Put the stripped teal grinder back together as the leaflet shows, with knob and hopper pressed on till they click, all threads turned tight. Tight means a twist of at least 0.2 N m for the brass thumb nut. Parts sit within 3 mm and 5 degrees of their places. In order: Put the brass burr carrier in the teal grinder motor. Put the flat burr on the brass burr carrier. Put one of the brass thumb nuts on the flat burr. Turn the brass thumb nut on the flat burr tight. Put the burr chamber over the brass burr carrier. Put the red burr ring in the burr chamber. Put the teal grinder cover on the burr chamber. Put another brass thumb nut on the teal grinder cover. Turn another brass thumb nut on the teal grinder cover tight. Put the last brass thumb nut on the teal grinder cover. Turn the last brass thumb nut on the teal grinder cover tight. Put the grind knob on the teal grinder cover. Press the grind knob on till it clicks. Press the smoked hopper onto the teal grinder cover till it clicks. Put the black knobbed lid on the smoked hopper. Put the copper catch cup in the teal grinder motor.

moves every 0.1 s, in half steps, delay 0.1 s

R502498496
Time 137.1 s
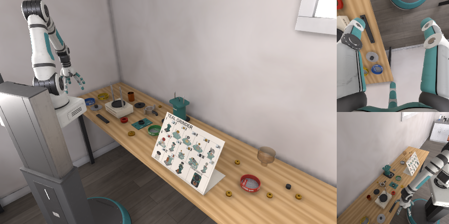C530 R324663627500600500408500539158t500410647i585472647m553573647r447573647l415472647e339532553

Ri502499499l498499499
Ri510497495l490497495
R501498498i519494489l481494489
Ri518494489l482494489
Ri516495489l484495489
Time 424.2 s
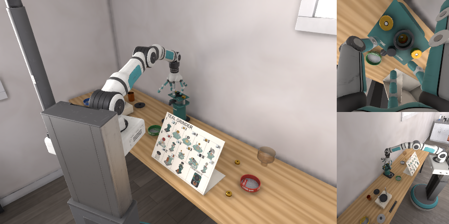C530 R505681627500600500544500410098t500439647i612464630m533543648r468545650l388464630e466587537

R511494479t500499500m502504499
R512496475500496500500r499501499
R513496473500496500500t500501500
R513496473500494500500
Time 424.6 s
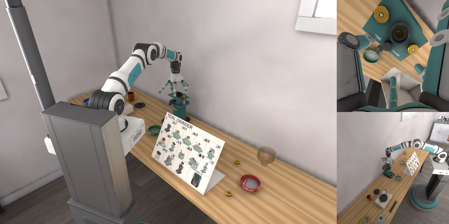C530 R507680623500600500546500411110t500436647i612464630m537550647r463552647l388464629e467583536

R512496470500494500500r500499500
R516496467500494500500
R517496464500494500500t500501500m499500500r500499500
R517496464500494500500
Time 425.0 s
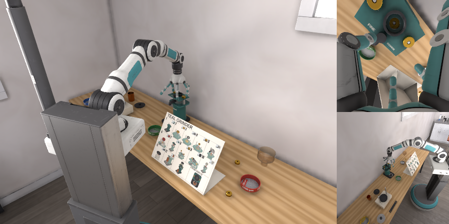C530 R510680617500600500551500414109t500437646i612464630m537550647r463551647l388464629e469577532

R517498464500494500500
R520498463500494500500
R520498463500492500500
R517498464500492500500
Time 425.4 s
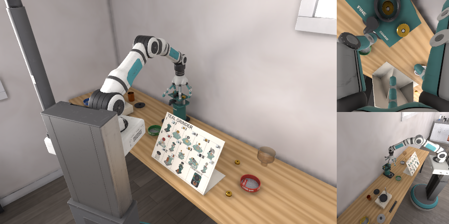C530 R514680609500600500555500416108t500438646i612464630m536550647r463551647l388464629e470572528

R519500465500494500500
R520500463500494500500
R519500465500492500500
R519500465500492500500
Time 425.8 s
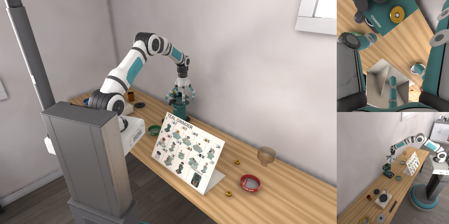C530 R518680602500600500559500419108t500438646i612464630m536550647r463551647l388464629e472568525

R519504465500494500500
R518504466500494500500
R517502468500494500500
R516502467500494500500
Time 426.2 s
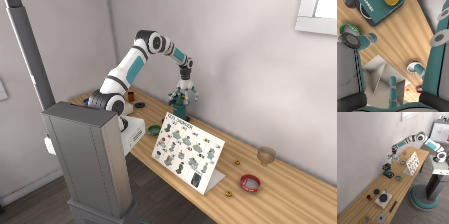C530 R522681595500600500563500423108t500438646i612464630m536550647r463551647l388464629e474565522

R516502472500494500500
R515502474500496500500
R514500476500496500500
R514500477500496500500
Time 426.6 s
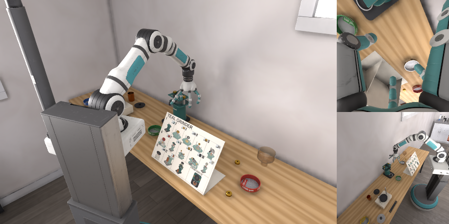C530 R525682590500600500566500425108t500438646i612464630m536550647r463551647l388464629e475564520

R512498481500496500500
R511498483500496500500
R509498484
R505500487500498500500
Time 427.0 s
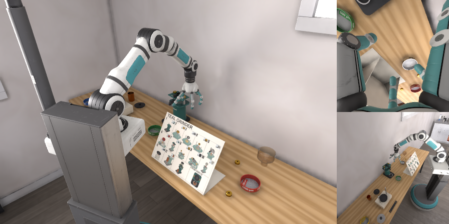C530 R528682586500600500568500427108t500438646i612464630m536550647r463551647l388464629e477563518

R505498489
R504498491500498500500
R502498494
hold
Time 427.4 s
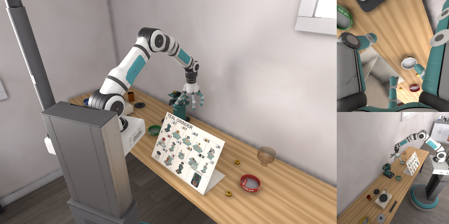C530 R529682584500600500569500428108t500438646i612464630m536550647r463551647l388464629e477563517

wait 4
R498498499
hold
hold
hold
B499498500
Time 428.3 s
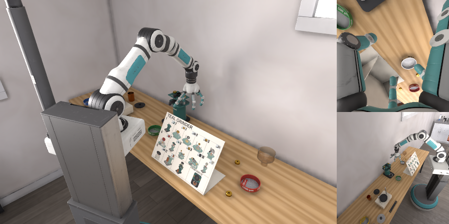C530 R529682584500600500569500428108t500438646i612464630m536550647r463551647l388464629e477563517

B496492500
B491482500
B487471500
B483461500
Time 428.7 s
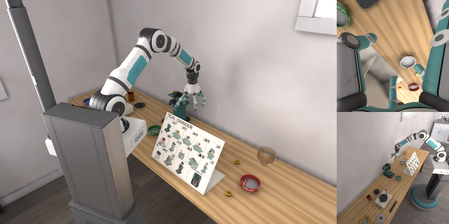C530 R534682579500600500570500428108t500438646i612464630m536550647r463551647l388464629e482562511

B479455500
B477452500
B477451500
B479453501
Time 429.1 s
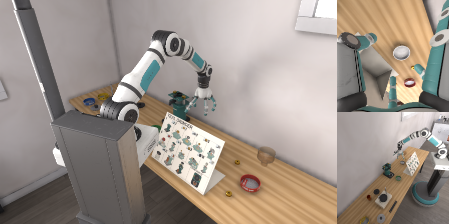C530 R548682563500600500569500428108t500438646i612464630m536550647r463551647l388464629e493562499

B481458501
B483465500
B487473500
B492483500
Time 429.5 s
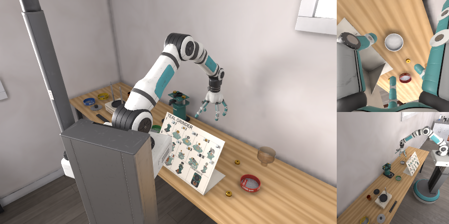C530 R561682550499600500570500428108t500438646i612464630m536550647r463551647l388464629e507563484

hold
hold
hold
hold
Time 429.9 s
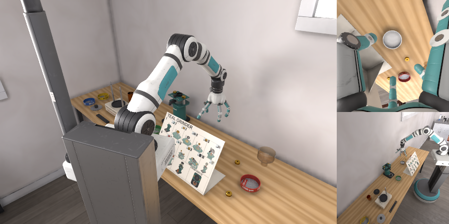C530 R562682548500600500570500428108t500438646i612464630m536550647r463551647l388464629e510563481

hold
hold
hold
hold
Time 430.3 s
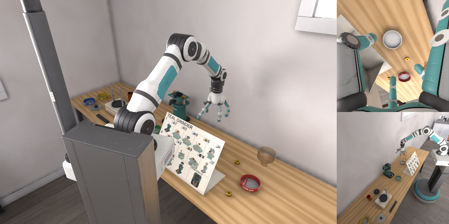C530 R562682547500600500570500428108t500438646i612464630m536550647r463551647l388464629e510563481

R502500496
R513504488500494500500
R527510477500488500500
R542518466500484500500
R554524458500480500500
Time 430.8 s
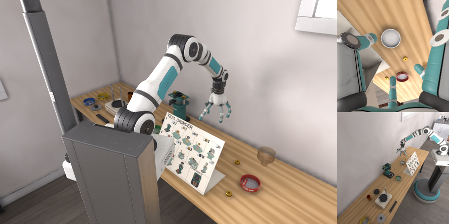C530 R566684544500600500574500432108t500438646i612464630m536550647r463551647l388464629e513564479

R568528450500476500500
R577528445501472498500
R581526445501470498500
R581526445500472500500
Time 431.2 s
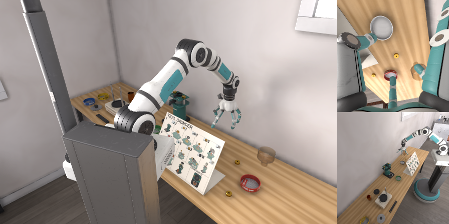C530 R582690534500600500585500448108t500438646i612464630m536550647r463551647l387464629e522570476

R580528447500478500500
R582532449501486498500
R582532449501492498500
R580534449
